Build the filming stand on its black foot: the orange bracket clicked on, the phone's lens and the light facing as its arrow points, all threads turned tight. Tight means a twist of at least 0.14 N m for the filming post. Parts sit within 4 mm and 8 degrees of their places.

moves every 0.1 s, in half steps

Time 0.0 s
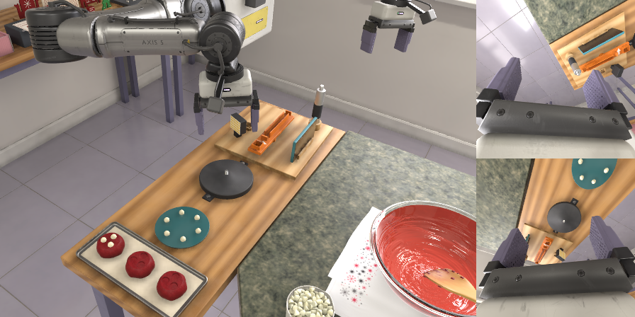C540 R499621418507600493400507495094e417584440 L597612496497599485406492468094e623580579

hold
B500500496
B500500485
B500500470
B500500456
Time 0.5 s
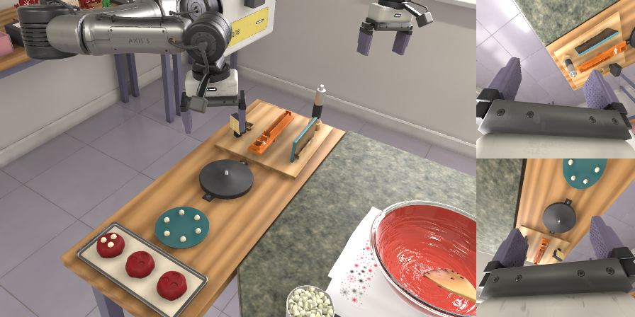C540 R491621418507600493400507501094e412584443 L593612490496599485404492474094e623580574

B500500444
B500500434
B500500428
B500500425
B500500426
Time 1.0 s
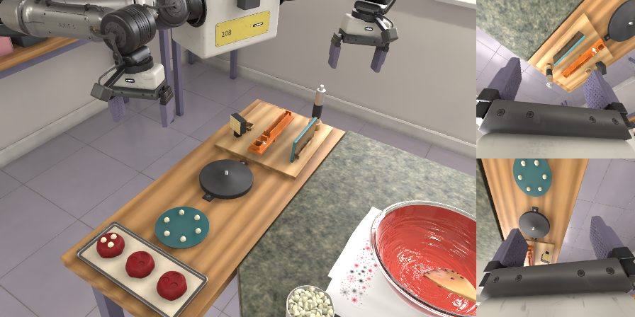C540 R453621424505600491404507526094e384584467 L569612468493599487400492499094e621580543

B500500429
B500500437
B500500446
B500500459
B500500473
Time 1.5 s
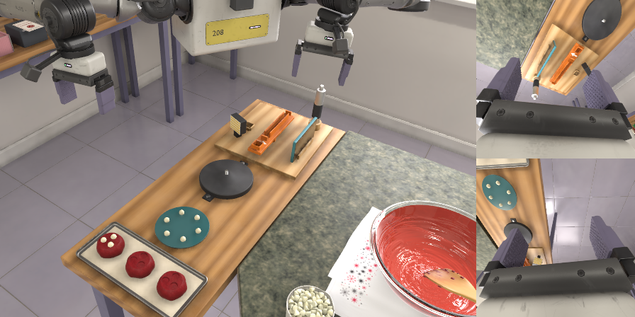C540 R424621435503600491411507544094e364584494 L548612455490599489402492518094e612580516

B500500488
hold
hold
hold
hold
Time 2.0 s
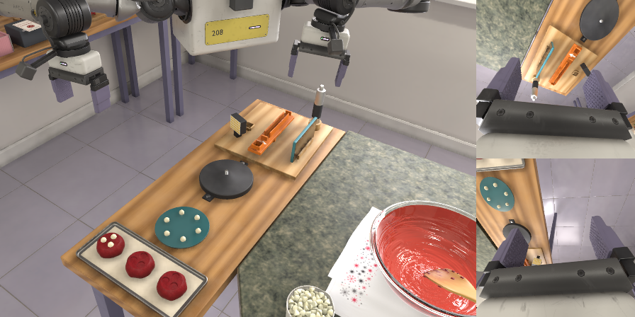C540 R423621436503600491411507545094e363584496 L546612455490599489402492519094e611580514

L514496543503488497460
L530492585504476496460
L539500605507470496460
L537516604507468496500e553492560
L535534598507468496463
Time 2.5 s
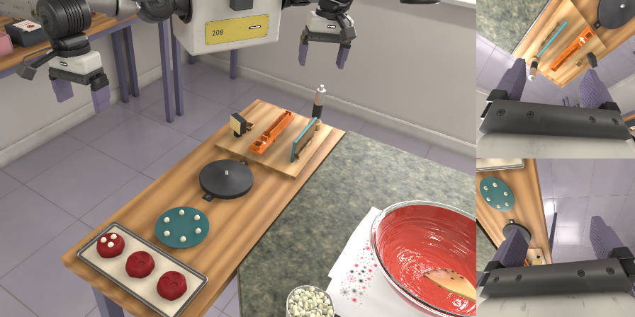C540 R423621436503600491411507545094e363584496 L554613477496599491400495497076e622578525

L533548594509470497500
L532562589511470497500
L529566586510470496500
L528568585509470497500
L526568581507472499500
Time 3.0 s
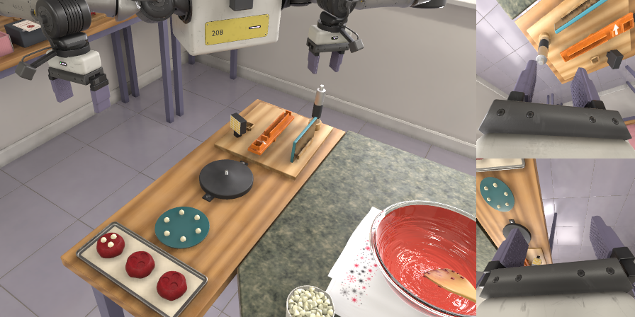C540 R423621436503600491411507545094e363584496 L562629500499600497405499469053e633585539

L522566562507478499500e524528538
L514560540504486499500
L506536517
hold
L500500500
hold
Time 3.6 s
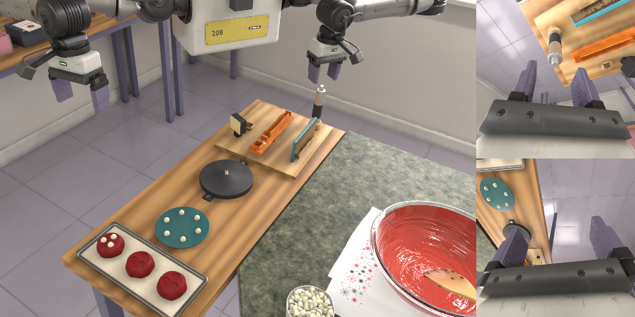C540 R423621436503600491411507545094e363584496 L564639507500600500408500461053e637590545

L500504500
L503528497
L504554499
L503562500
L500556500
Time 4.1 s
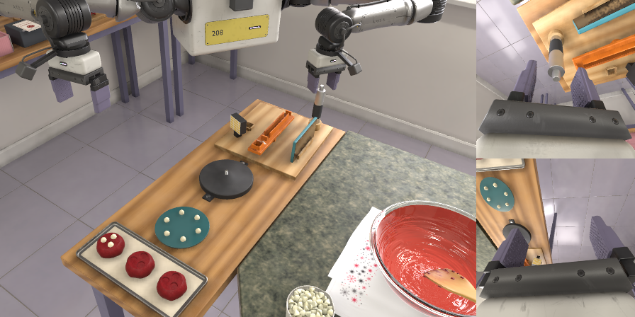C540 R423621436503600491411507545094e363584496 L565648507500600500408500461053e637596545

L500552500
L500548500
L500532500
hold
hold
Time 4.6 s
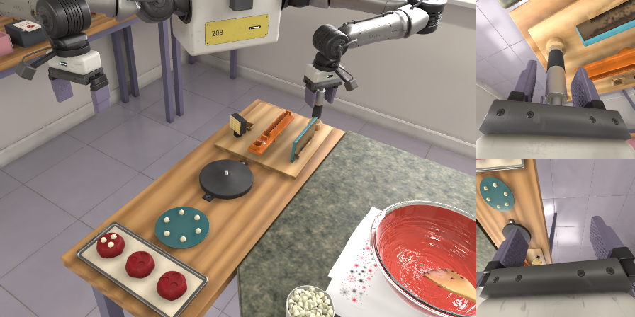C540 R423621436503600491411507545094e363584496 L565658507500600500408500462053e637602544

hold
hold
L500500500500500500460
L500500500500500500460
L500500500500500500460
hold
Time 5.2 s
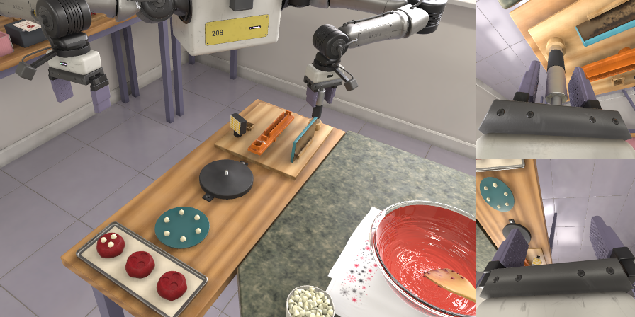C540 R423621436503600491411507545094e363584496 L565658507500600500408500462040e637602544

L500500500501500501460
L500500500500500500464
L500500500500500500500
hold
L500496500
L500476500
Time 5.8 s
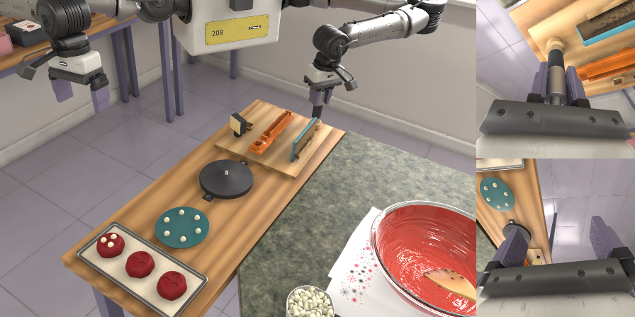C540 R423621436503600491411507545094e363584496 L565658507500600500408500462024e637602544

L499454499500498500500
L493438490500488500500e492456489
L479438479500476500500
L456454459500466500500
L435478443500462500500
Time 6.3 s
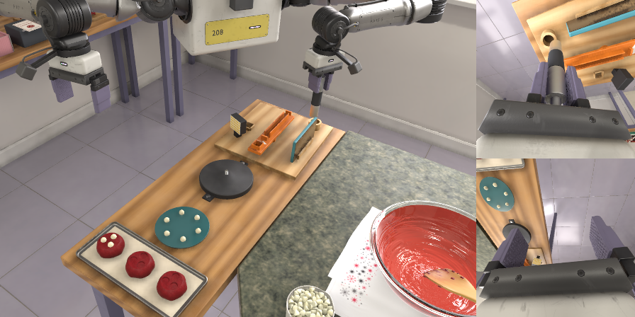C540 R423621436503600491411507545094e363584496 L561645502500600500415500448024e634593538

L423492430500460500500
L419498426500460500500
L419500426500460500500e426494416
L419500426500460500500e421492423
L419500426499460501500e421498431
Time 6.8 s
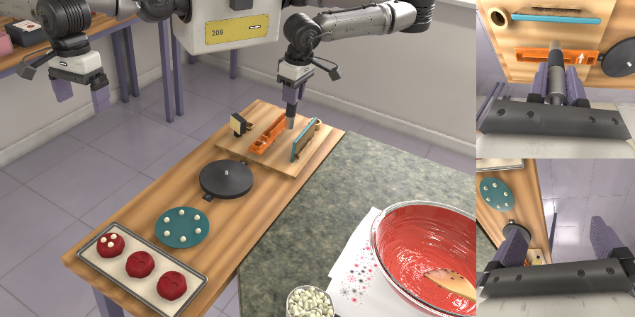C540 R423621436503600491411507545094e363584496 L540644483500600501439501420024e615592515

L419500426499460501500e414500436
L419500426500460500500e416498443
L420500424499460499500
L420500424499460499500
L420500424499460501500
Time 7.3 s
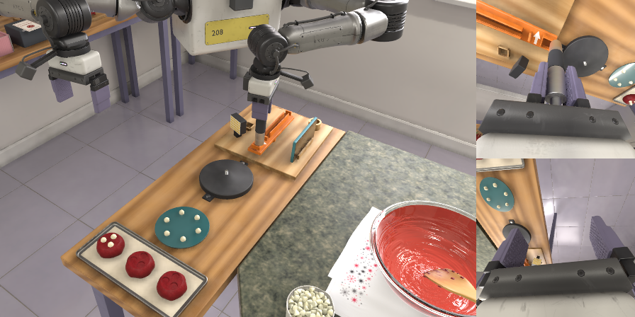C540 R423621436503600491411507545094e363584496 L518644464501600501472501404024e591592500

L420500424499460501500
L423502427500462500500
L438514443500470500500e417510478
L458526460497472500500e442514487
L482522479497442500500e472508494
